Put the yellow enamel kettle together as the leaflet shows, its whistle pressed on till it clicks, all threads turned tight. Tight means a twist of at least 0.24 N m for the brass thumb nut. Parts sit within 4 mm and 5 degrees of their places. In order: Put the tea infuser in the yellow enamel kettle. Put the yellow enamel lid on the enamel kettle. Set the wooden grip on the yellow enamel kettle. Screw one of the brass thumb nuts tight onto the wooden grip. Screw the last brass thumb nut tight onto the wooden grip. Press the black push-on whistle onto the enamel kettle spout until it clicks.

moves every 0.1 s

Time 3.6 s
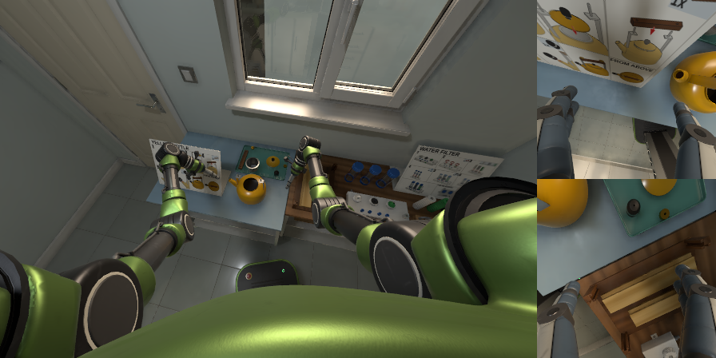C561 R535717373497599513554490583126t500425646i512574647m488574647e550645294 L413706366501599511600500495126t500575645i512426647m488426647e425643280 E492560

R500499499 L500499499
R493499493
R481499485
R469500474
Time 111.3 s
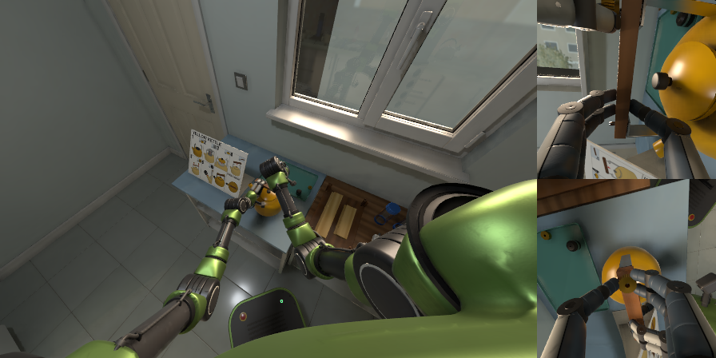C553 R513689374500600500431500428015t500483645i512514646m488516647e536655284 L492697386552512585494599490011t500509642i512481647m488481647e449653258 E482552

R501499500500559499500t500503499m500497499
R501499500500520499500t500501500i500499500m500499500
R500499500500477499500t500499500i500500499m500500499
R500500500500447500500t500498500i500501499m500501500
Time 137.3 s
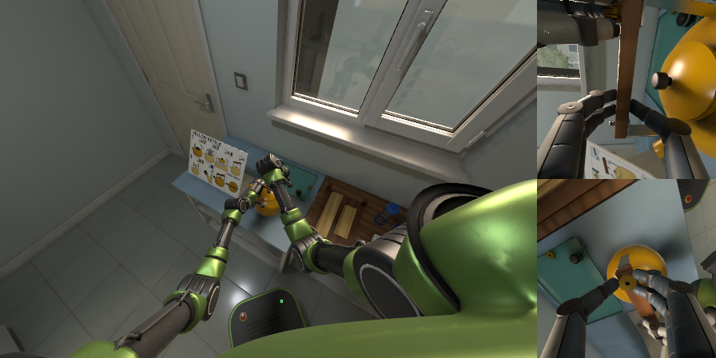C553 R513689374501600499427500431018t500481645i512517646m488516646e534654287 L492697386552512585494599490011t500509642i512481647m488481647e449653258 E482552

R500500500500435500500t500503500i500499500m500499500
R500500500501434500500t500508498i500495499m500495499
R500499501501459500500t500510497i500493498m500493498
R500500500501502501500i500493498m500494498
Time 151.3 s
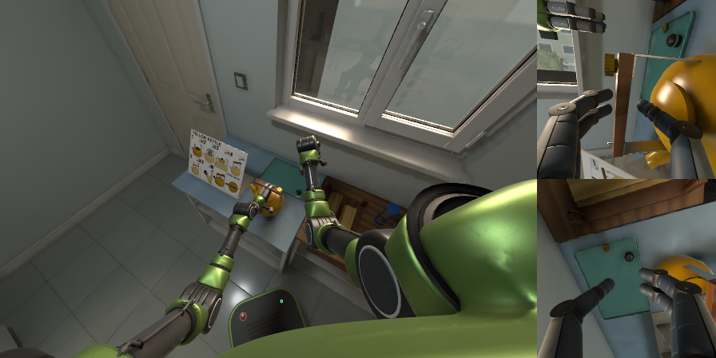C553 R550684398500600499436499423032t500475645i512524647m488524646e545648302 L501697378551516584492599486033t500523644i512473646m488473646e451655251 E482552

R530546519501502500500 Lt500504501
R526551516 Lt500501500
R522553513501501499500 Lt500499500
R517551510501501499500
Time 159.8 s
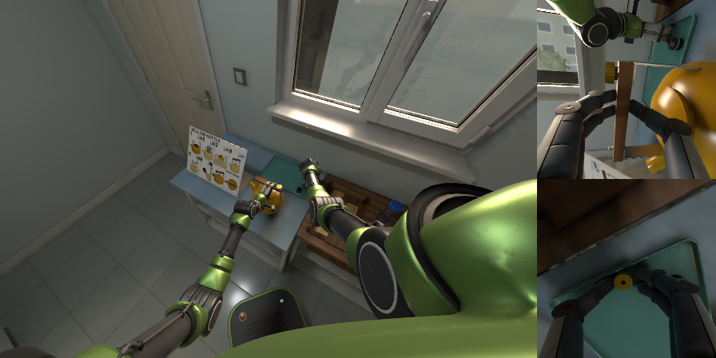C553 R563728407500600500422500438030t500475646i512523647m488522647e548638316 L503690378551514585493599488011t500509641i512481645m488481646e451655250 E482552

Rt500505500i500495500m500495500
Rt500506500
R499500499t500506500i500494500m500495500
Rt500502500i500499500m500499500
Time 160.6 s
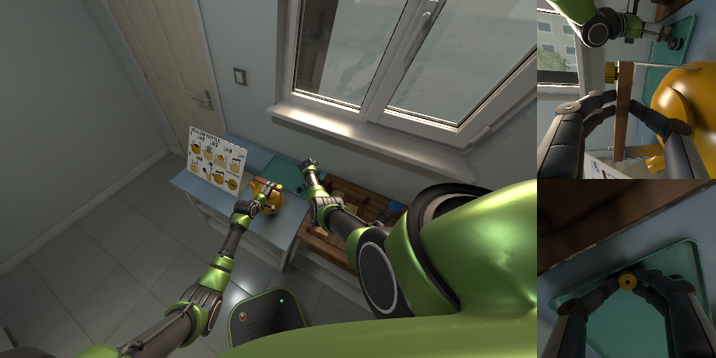C553 R562728407500600500422500438016t500483645i512518647m488514646e548638316 L503690378551514585493599488011t500509641i512481645m488481646e451655250 E482552

Ri500494498m500499500
hold
Rt500504499
Rm500499500
R500498500
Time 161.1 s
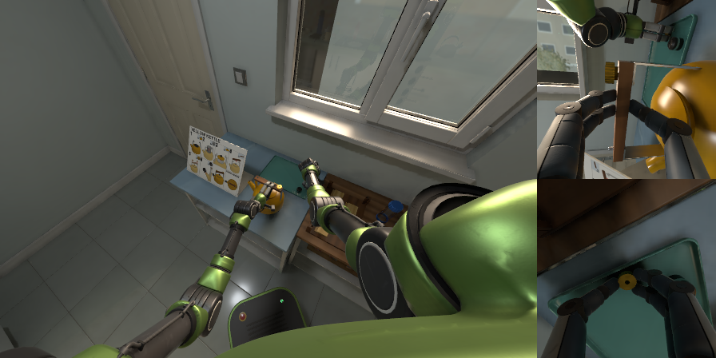C553 R562728407500600500422500438016t500483645i512518647m488514646e548638316 L503690378551514585493599488011t500509641i512481645m488481646e451655250 E482552

R500493500t500505498i500493498m500498499
R500485500t500506498 Lt500488494m500525489
R499473499m500497499
R499462499
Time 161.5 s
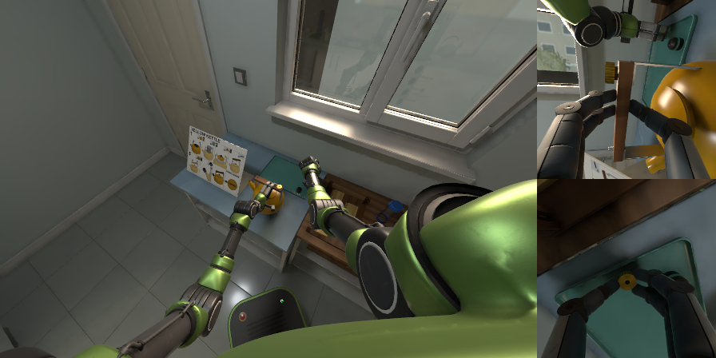C553 R563723407500600500422500438015t500483645i512518647m488513645e548640314 L503690378551514585493599488011t500509641i512481645m488481646e451655250 E482552

R497453499500499499500
R493447499500498500500t500506498i500491497
R482449496500495500500t500507498m500496499
R471455493499491500500t500508498i500490497
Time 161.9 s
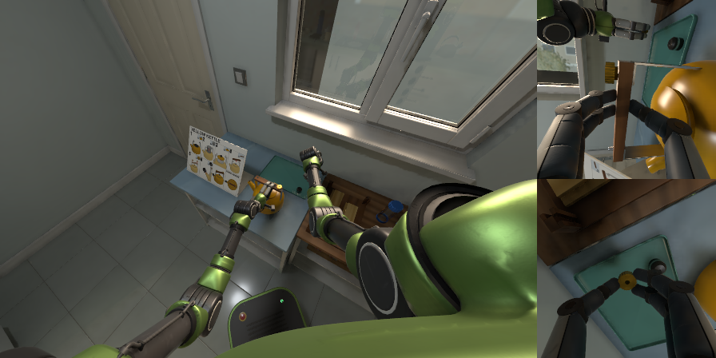C553 R560705407500600501423501436015t500483645i512517647m488513645e547644309 L503690378551514585493599488011t500509641i512481645m488481646e451655250 E482552

R458463491499487500500
R449468490499484500500
R444472488500483500500t500508497
R442473488500482500500
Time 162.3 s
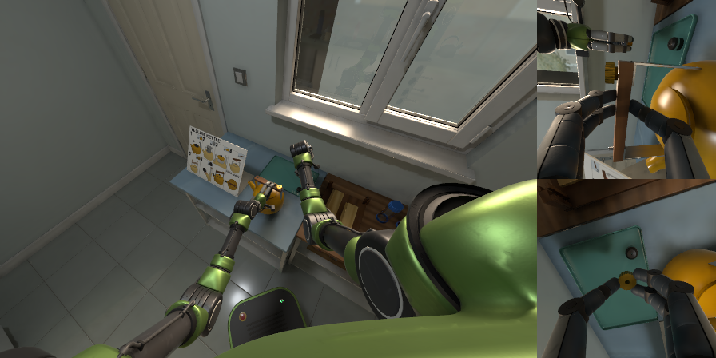C553 R543693403500600501436501423015t500483645i512517647m488513646e542647304 L503690378551514585493599488011t500509641i512481645m488481646e451655250 E482552

R442474488500482500500
R442474488499482500500
R442474488499482500500
R441474488499482501500t500506498i500491497 L499509497
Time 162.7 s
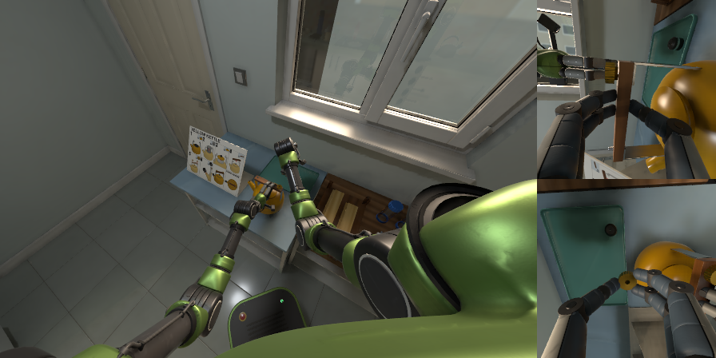C553 R525685399501600500453501412015t500484645i512517647m488513646e535647302 L503690378551514585493599488011t500509641i512481645m488481646e451655251 E482552

R441473489500482501500t500505498m500497499
R441473489500482501500t500504499i500492497m500498499
R442473488500482500500
R443475488500482500500
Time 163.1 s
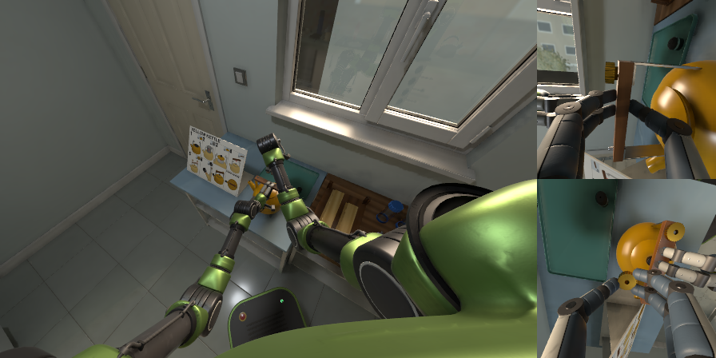C553 R501674395500600500476501403015t500483645i512517647m488513645e528646302 L503690378551514585493599488011t500509641i512481645m488481646e451655251 E482552

R447481489500483501500
R454490490499485501500
R466504492499489501500
R478516495500493500500
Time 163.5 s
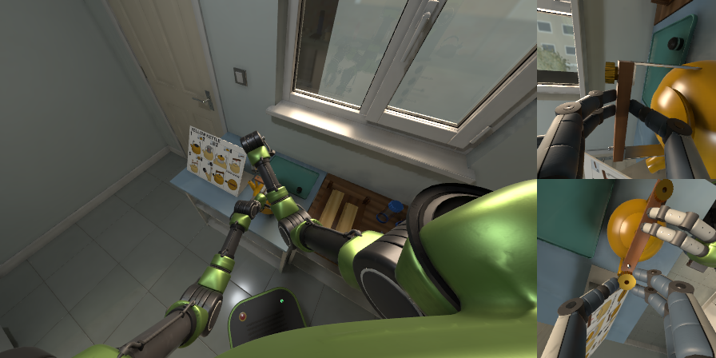C553 R486670392500600500494500400015t500482645i512517646m488513645e522644303 L503690378551514585493599488011t500509641i512481645m488481646e451655251 E482552

R489521498
R496520499
R499512500
R500507500
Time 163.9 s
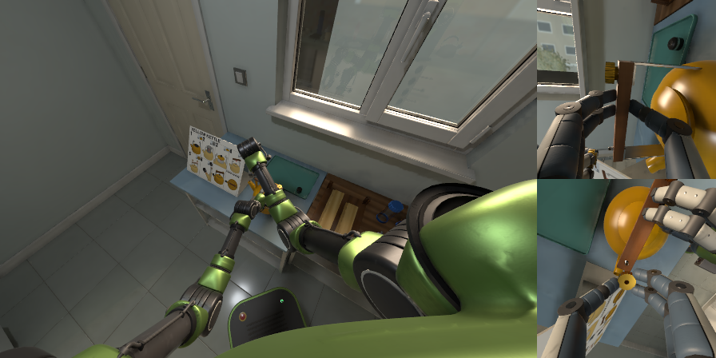C553 R482676391500600500498500400015t500482645i512517646m488513645e522644301 L503690378551514585493599488011t500509641i512481645m488481646e451655250 E482552

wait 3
Lt500489495i500524489
hold
hold
R501500499
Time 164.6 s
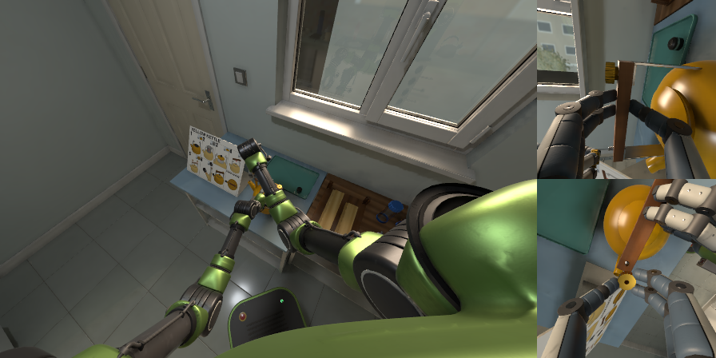C553 R481677391500600500498500400015t500482645i512517646m488513645e522645301 L503690378551514585493599488011t500509641i512481645m488481646e451655251 E482552

R503501499
R504502499
R505502499
R506502499500500499500
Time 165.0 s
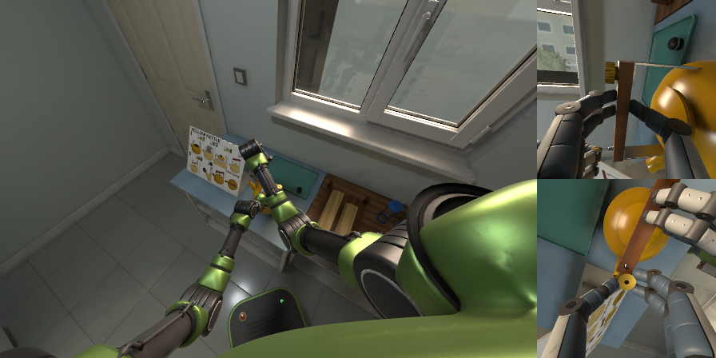C553 R483678391500600500498500400015t500482645i512517646m488513645e523645300 L503690378551514585493599488011t500509641i512481645m488481646e451655251 E482552

R506502499
R506502499
R505502499
R503502499500500499500 Lm500525488
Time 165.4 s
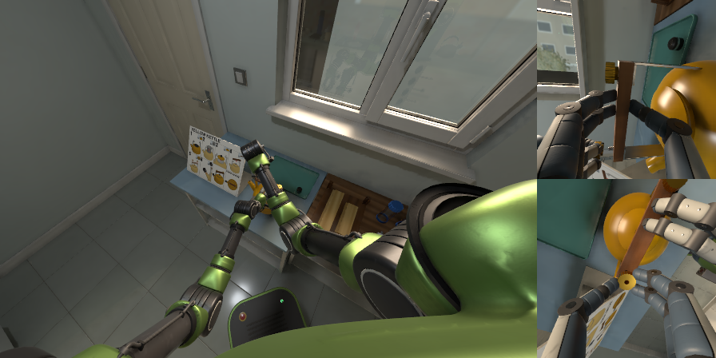C553 R485679390501600500498500400015t500482645i512517646m488513645e524646300 L503690378551514585493599488011t500509641i512481645m488481646e451655251 E482552

R502503499
R500504500
R500505500
R500505500
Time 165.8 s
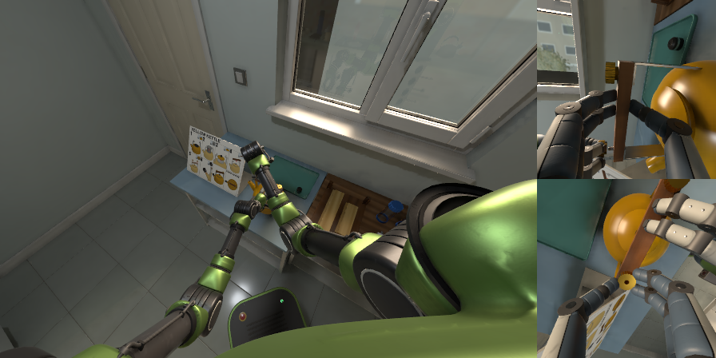C553 R485680390502600500498500400015t500482645i512517646m488513645e524646299 L503690378551514585493599488011t500509641i512481645m488481645e451655251 E482552

R500505500
R500505500
R500505500
hold
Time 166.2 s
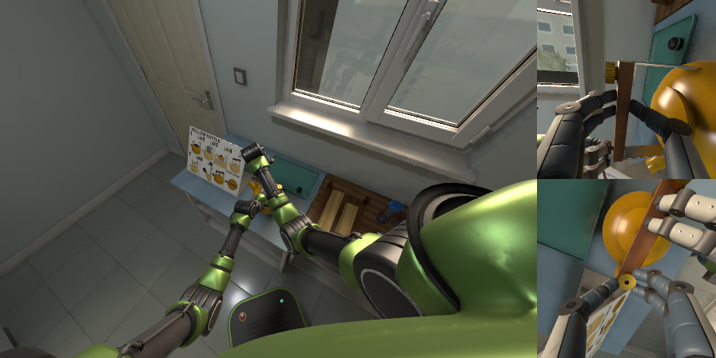C553 R485682391502600500498500400015t500482645i512517646m488513645e524646299 L503690378551514585493599488011t500509641i512481645m488481645e451655251 E482552

hold
R500500500t500507498m500498499
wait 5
R501500499500522500500
R502501500500545500500
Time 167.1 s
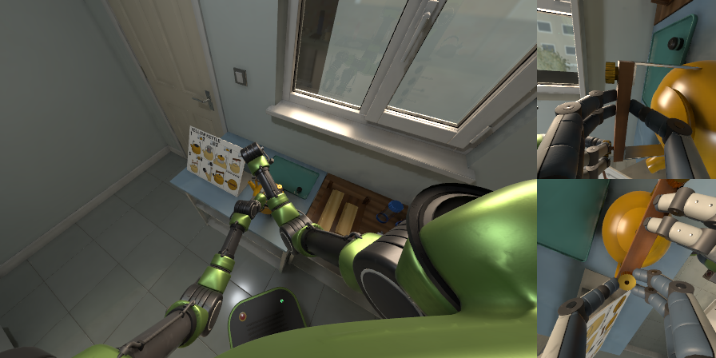C553 R485682391502600500496500400015t500483645i512517646m488513645e523646300 L503690378551514585493599488011t500509641i512481645m488481645e451655251 E482552

R501501501500561500500t500506498i500494498
R502501501500565500500t500507497i500494498
R502500500500566499500t500508497i500493498m500497499
R502500500500561499500t500506498i500494498m500498499
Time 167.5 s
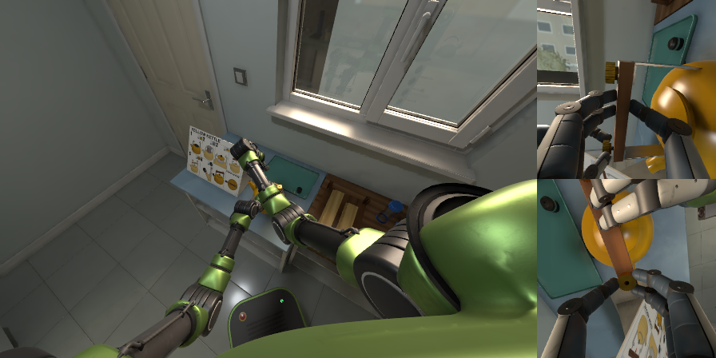C553 R486682391500600499424500435015t500483645i512516646m488513645e517639307 L504690378551514585493599488011t500509641i512481645m488481645e451655251 E482552

R503500499500535499500t500502500i500498500m500499500
R503500498500504499500t500499500i500501500m500501500 Lt500484490i500521492m500522492
R503500498500474500500t500497500i500502500m500502500
R502500499500455500500t500496500i500503500m500503500
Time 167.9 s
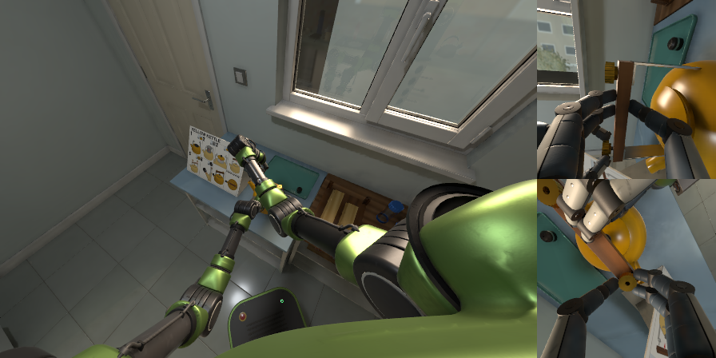C553 R486682390501600499413500451018t500481645i512518646m488514645e515636309 L504691377551514585493599488011t500508641i512480646m488480646e451655250 E482552

R501500500500445500500t500495500i500504500m500504500 Lt500485492m500523491
R500500500501441500500t500503500i500497500m500503501 Li500523491
R500499500501440500500t500504499i500497499m500499500
R500499501502444500500t500508498i500494499m500496500
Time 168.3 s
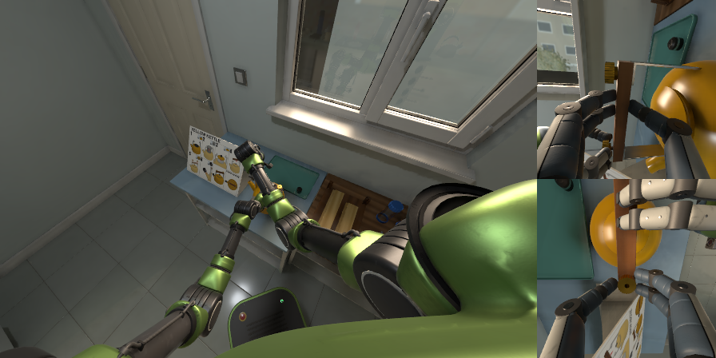C553 R486683390502600499465499406021t500480645i512518646m488518646e521644301 L503691378551514585493599488011t500508641i512480646m488480646e451655250 E482552

R500498502502461500500t500509497i500493498m500493499 L499509497
R500499501m500494498
R500499500501494501500t500508498i500495499m500493498
R500499500m500492498
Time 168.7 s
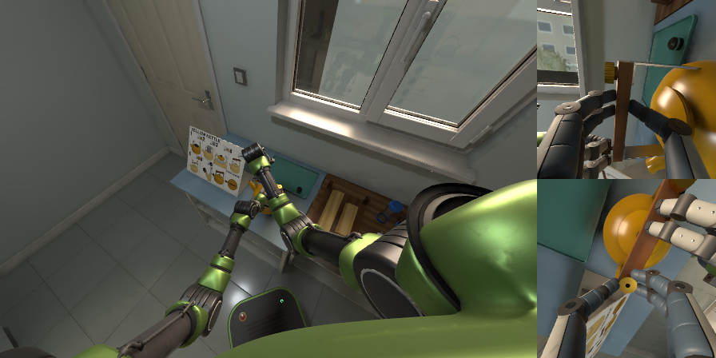C553 R486682391502600500498500400015t500483645i512514645m488516646e524646299 L503691378551514585493599488011t500508641i512480646m488480646e451655250 E482552

Rt500505499i500498500m500494499
R500499500500504500500
R499499500500523500500t500504498m500495498
R499499500500544500500t500503499i500499500m500496499
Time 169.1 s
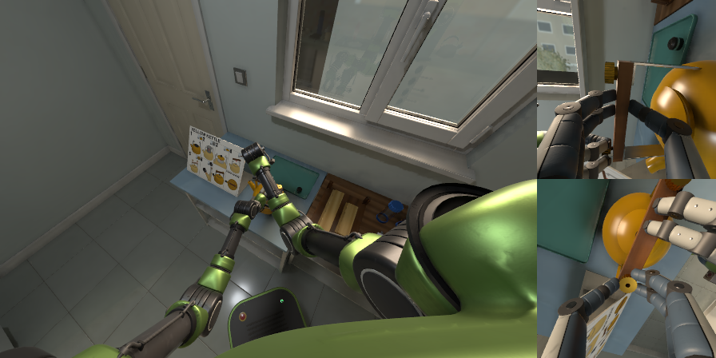C553 R486682391501600500489500401015t500483645i512514646m488516647e524646299 L503691378551514585493599488011t500508641i512480646m488480646e451655251 E482552

R499499500500559500500t500502499m500497499
R500499500500564500500t500503499m500496499
R500499500500566499500t500504499i500499499m500495498
R500499500500559499500t500503499m500496499
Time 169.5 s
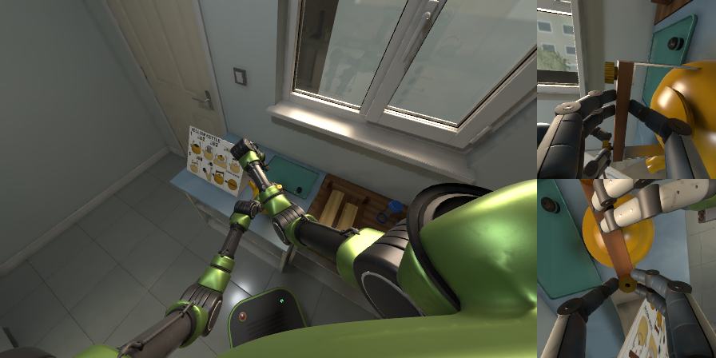C553 R486682390500600499424499435016t500482645i512514646m488516646e517639307 L503691378551514585493599488011t500508641i512480646m488480646e451655251 E482552

R500499501500521499500t500501500i500499500m500499500
R500499501500478499500t500499500i500501500m500501500
R500499501500448500500t500498500i500502500m500503500
R500499501501437500500t500501500i500501500m500499500
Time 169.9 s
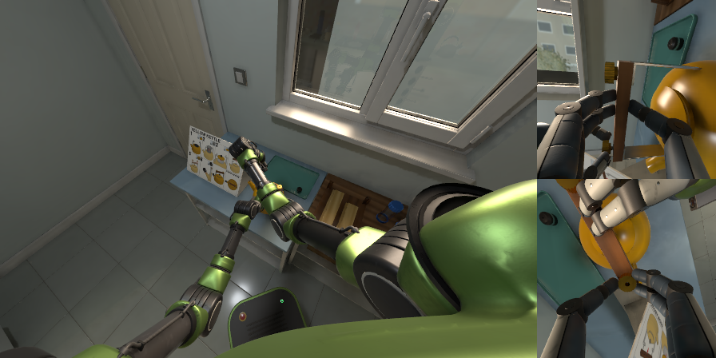C553 R486682391501600499428500431019t500481645i512516646m488517647e517639306 L504691378551514585493599488011t500508641i512480646m488480646e451655250 E482552

R500499500501435500500t500501500m500499500
R500499500501442500500t500505499i500496499m500496499
R500500500501480500500t500507497i500493498m500495498
R501500500501523500500t500508497i500493498m500494498
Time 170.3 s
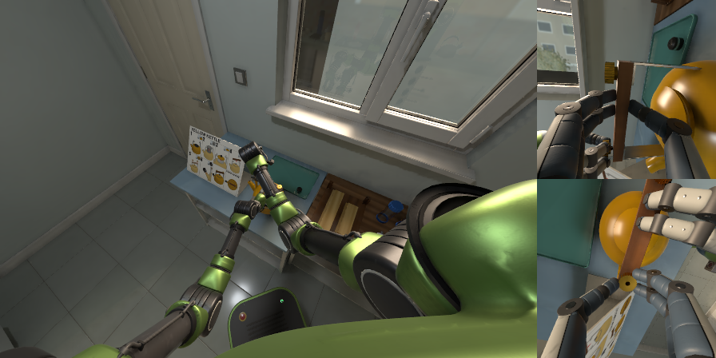C553 R486682391502600500484500401016t500483645i512516646m488516646e523645300 L503691378551514585493599488011t500508641i512480646m488480646e451655251 E482552

R501500500500552500500
R501500500500563500500m500494498
R501500499500566500500
R501499499501559499500t500505498i500496499m500496499
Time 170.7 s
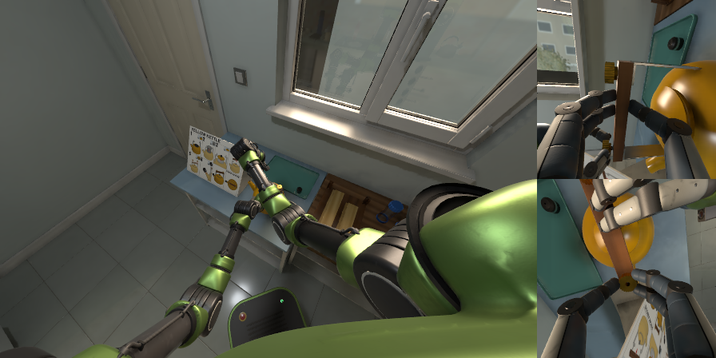C553 R486682391500600499431499428015t500483645i512515646m488515646e517639307 L504691378551514585493599488011t500508641i512480646m488480646e451655251 E482552

R501499500500520499500t500502500i500499500m500499500
R500499500500477499500t500499500i500501500m500501500
R500500500500447500500t500498500i500502500m500502500 L499509497t500486493m500524490
R500500500500437500500t500501500i500500501m500501500
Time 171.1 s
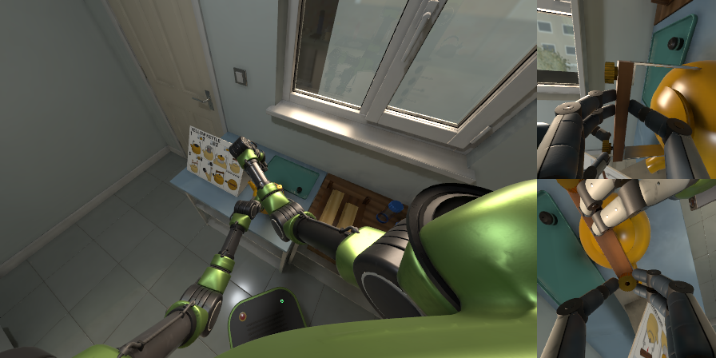C553 R486682391501600499428500431018t500481645i512517646m488516646e517639306 L504691377551514585493599488011t500508641i512480646m488480646e451655250 E482552

R500500500501435500500i500498500m500499500
R499499501501442500500t500506499i500495499m500495499
R500499500501480500500t500509497i500493497m500493498
R500500500501523500500
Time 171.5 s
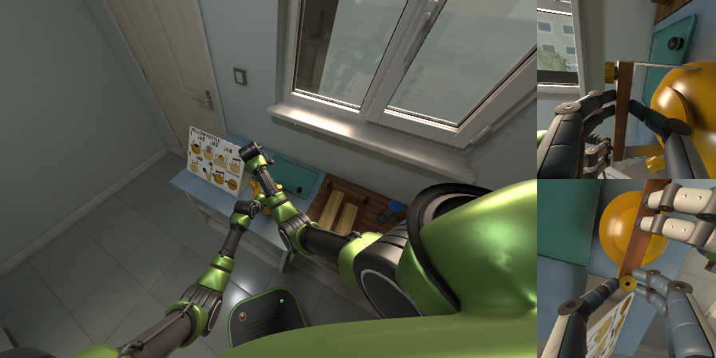C553 R486682391502600499484500401015t500483645i512516647m488515646e523645300 L503691378551514585493599488011t500508641i512480646m488480646e451655251 E482552

R501500500501552500500i500494498
R501500500501563500500t500506498i500496499m500495499
R501499499500566500500t500505498m500496499
R501499499500559499500t500504499i500497499m500497499
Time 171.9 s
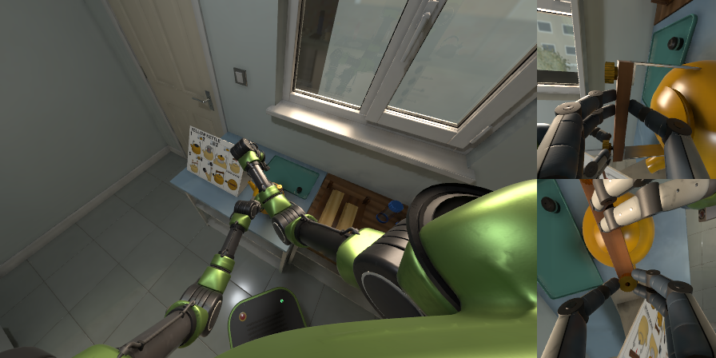C553 R486682391501600499431500428015t500483645i512515646m488515646e517639307 L503691378551514585493599488011t500508641i512480646m488480646e451655251 E482552

R501499500500520499500t500501500i500499500m500499500
R500499500500477499500t500499500i500501500m500501500
R500500500500447500500t500498500i500502500m500502500 Lt500485491i500522492m500523491
R500500500500437500500t500502500i500498500m500499500
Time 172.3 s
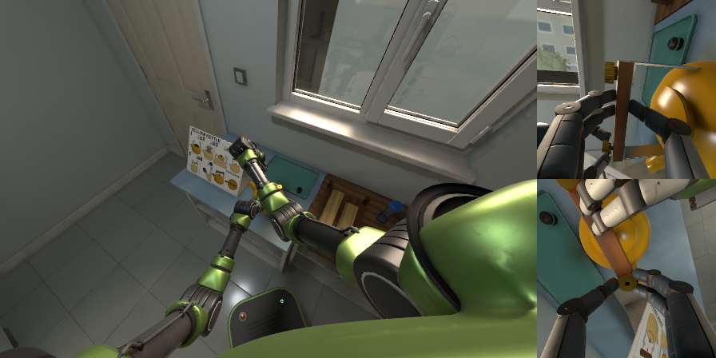C553 R486682391501600499428500431018t500481645i512517647m488516646e517640306 L504691378551514585493599488011t500508641i512480646m488480646e451655250 E482552

R500500500501435500500t500501500i500499500m500499500
R500499501501442500500t500505499i500497499m500496499
R500499501501480500500t500507497i500494498m500495498
R500500500501523500500t500508497m500495498
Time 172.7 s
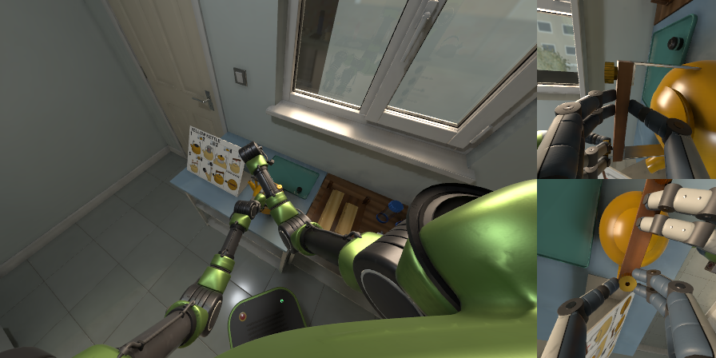C553 R486682391502600500484500401016t500483645i512516646m488515646e523645300 L503691378551514585493599488011t500508641i512480646m488480646e451655251 E482552

R501500500501552500500t500506498
R501499500500563500500t500504499i500496499
R501499499500565500500t500503499i500497499m500496499
R501499499500558499500i500498499m500497499
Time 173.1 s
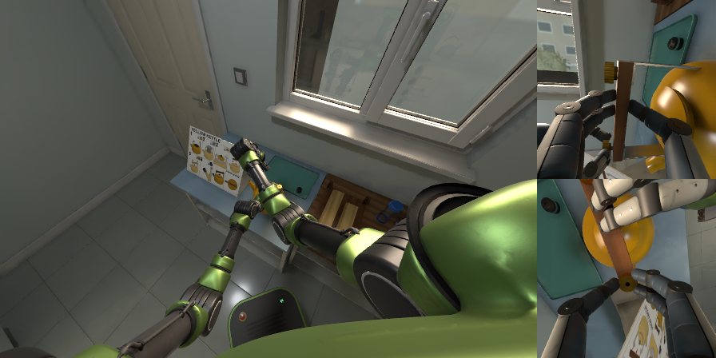C553 R486682391500600499424499435015t500483645i512515646m488515646e517639307 L503691378551514585493599488011t500508641i512480646m488480646e451655251 E482552

R501499500500521499500t500501500i500499500m500499500
R500499500500478499500t500499500i500501500m500501500
R500499500500447500500t500498500i500502500m500502500
R500500500501436500500t500501500i500499500m500501500
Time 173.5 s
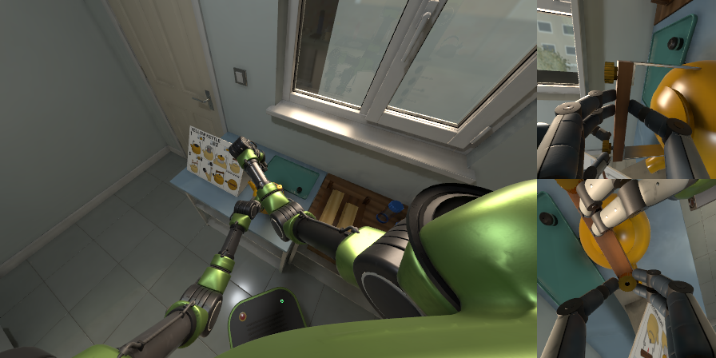C553 R486682390501600499428500431018t500481645i512517646m488516646e517639306 L504691377551514585493599488011t500508641i512480646m488480646e451655250 E482552

R500500501501434500500t500501500i500499500
R499500501501442500500t500505499i500497499m500496499
R499499501501480500500t500507497i500494498m500494498
R501499500501523501500t500508497i500493498m500493498
